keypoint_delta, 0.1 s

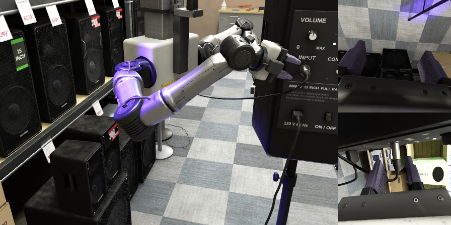R 330 261 856, 91 31 27, 34 -94 -5, 35. L 460 657 1512, 3 100 -6, -33 -5 -94, 94. Base. Camera 1806, 0 42 91, 100 0 0

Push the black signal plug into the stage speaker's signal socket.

R470476506490526502508478499 L500500500 B500500500
